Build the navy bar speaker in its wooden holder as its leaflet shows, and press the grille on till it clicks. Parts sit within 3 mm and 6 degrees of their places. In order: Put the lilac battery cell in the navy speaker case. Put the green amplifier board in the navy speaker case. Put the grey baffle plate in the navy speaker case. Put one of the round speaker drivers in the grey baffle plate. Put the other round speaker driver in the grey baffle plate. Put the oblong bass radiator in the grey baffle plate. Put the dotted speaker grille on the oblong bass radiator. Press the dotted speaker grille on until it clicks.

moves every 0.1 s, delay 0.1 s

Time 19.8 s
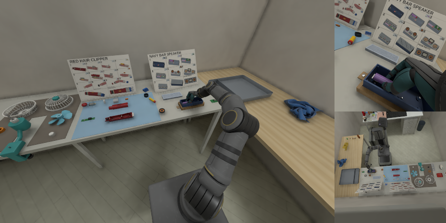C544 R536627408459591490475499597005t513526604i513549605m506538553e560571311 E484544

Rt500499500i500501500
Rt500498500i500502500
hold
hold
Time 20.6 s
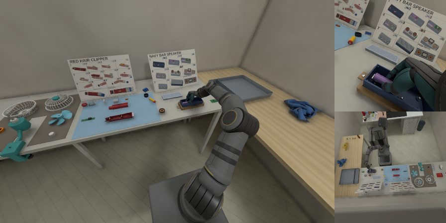C544 R536627408459591490475500597006t513525604i513550605m506538553e560571311 E484544

R500499500t499496500
R500498500
R500497501i499505501
R500495501i499505501
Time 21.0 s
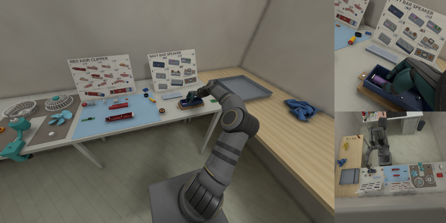C544 R536627408459591490475500597007t513524603i513550604m506538553e560571311 E484544

R501490501t499496500i499505501
R502483501t499497501
R506475502t500500501i500503500m500500501
R511468502t500503501i500501500m500501503
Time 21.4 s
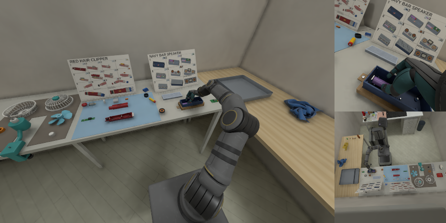C544 R536623408459591490475499597013t512520604i512555605m506538553e559570310 E484544

R512471503i500499500m500499506
R509480502i500499500m500499503
Rm500499505
Rm500500504
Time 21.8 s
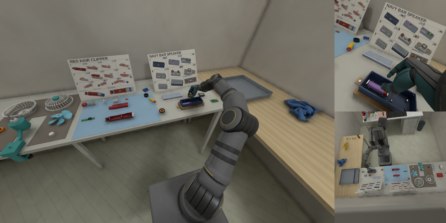C544 R539615409459591490475499597010t512523605i513555605m506537558e559570311 E484544

hold
hold
R508496501500503500500t500498500i500502500m500500501
R516492501500507499500t500493500i500507500
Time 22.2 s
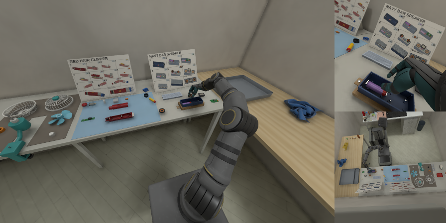C544 R539615409459591490475499597010t512524605i513555605m506537561e559570311 E484544

R525491502500513499500
R529492502500518498500
R531495502500523498500
R531497501500525497500
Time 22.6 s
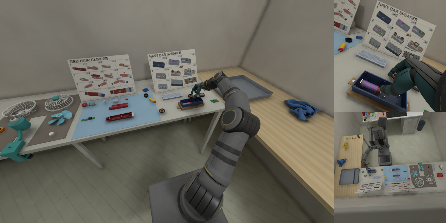C544 R545613409459591495486500599019t512517605i513561605m506537562e559569309 E484544

R531499501500526497500
R530500501500526497500
R529501502500526498500
R529502502500527498500
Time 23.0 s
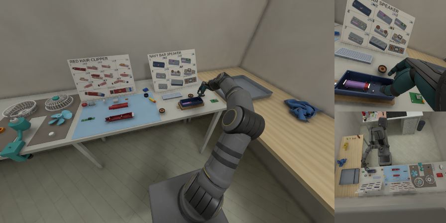C544 R555612410462592505513500599020t512517605i513562605m506537562e556564305 E484544

R528503502499527498500
R527503501499527497500
R527504501499526497500
R527505501499526497500
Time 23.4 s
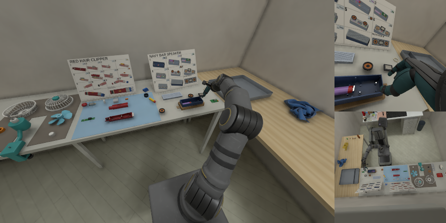C544 R565613411467593516544500590020t512517605i513562605m506537562e551561304 E484544

R527505502499526498500
R527505503499526498500
R527506503499527498500
R527507503498527498500
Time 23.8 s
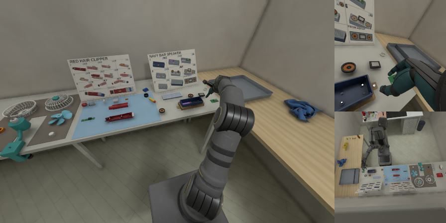C544 R573615412474594522564500577020t512517605i513562605m506537562e548561305 E484544

R528508503498527498500
R528509503498526498500
R529511503498526498500
R528513504498525498500
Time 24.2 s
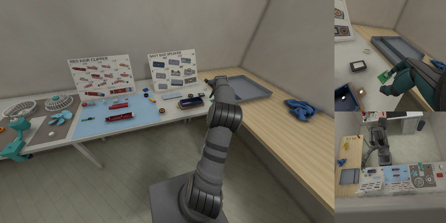C544 R583618413483595526585500553020t512517605i513562605m506537562e543565312 E484544

R527514505498521499500
R523515505499516499500
R517511503499510499500
R509507502
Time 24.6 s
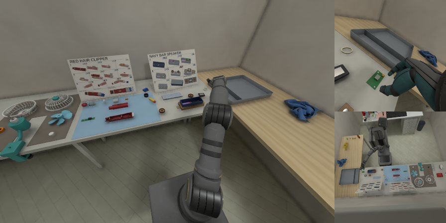C544 R591622414490596527594500534020t512517605i513562605m506537562e543570317 E484544

hold
hold
hold
hold
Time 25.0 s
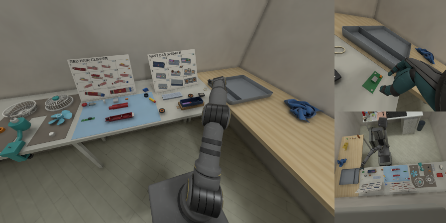C544 R593623415492596527595500530020t512517605i513562605m506537562e543572319 E484544

hold
R499506507501501500500
R498512514
R498518519
R498521520501501501500
R498520516
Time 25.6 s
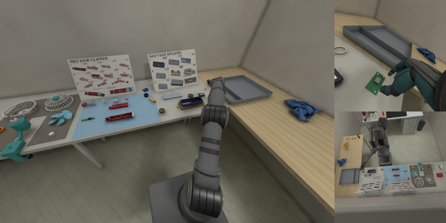C544 R592627419492596528596500529020t512517605i513562605m506537562e544577323 E484544

R498517511
R499511506500501500500
hold
R500502501
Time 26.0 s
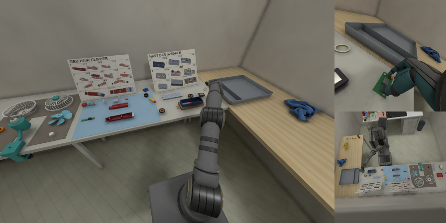C544 R592632422491595528596500528020t512517605i513562605m506537562e544582325 E484544

hold
hold
Rt500504500i500497500
Rt500506500i500495500
Rt500506500i500495500
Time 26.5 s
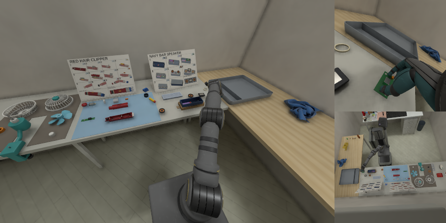C544 R592633422492596528596500528018t512518605i513561605m506537562e544582325 E484544

Rt500506500i500495500
Rt500505500i500495500
Rt500505500i500495500
Rt500505500i500494500
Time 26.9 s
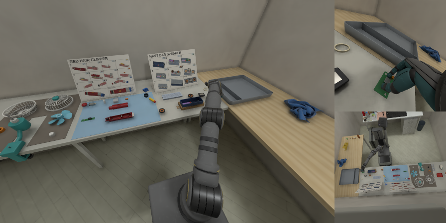C544 R592633422492596528596500528009t513524605i513555606m506537562e544582325 E484544

Rt500505500i501494500
Rt500503499i500496499
Rt501508497i502492497m500500499
Rt501513495i502488495m500500497
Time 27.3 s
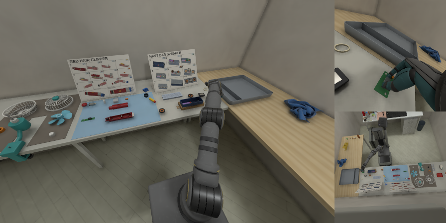C544 R592632422492596528596500528005t513527605i513552606m506537562e544582325 E484544

Rt501514495i502487495
Rt501515495i502487495m500500497
Rm500500497
hold
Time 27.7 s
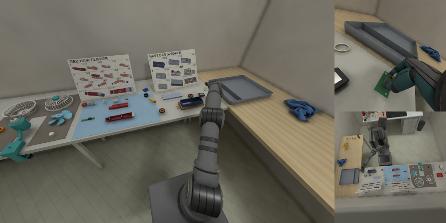C544 R592633422492596528596500528003t513528604i513551605m506537559e544582325 E484544

Rm500500497
hold
hold
R497491498m500500498
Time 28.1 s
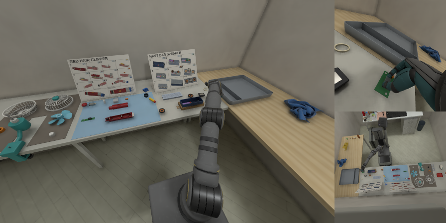C544 R592633422492596528596500528003t512528604i513551605m506537555e544582325 E484544

R494481497
R485468494
R476460491t502514496m500501498
R464459488
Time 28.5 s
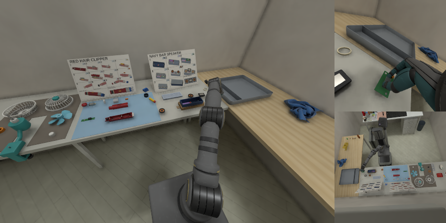C544 R589627421492595529596500528003t512528604i513551605m506537554e543579324 E484544

R453464485
R444473484
R439483483
R439494484e474476478
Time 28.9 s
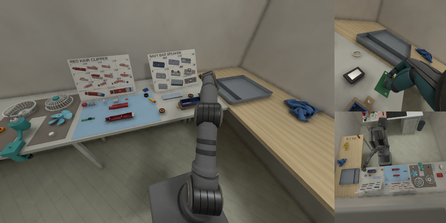C544 R575616417492595529596500528004t513528605i513551605m506538552e536569318 E484544

R442503487
R451511491
R462515494
R477512497
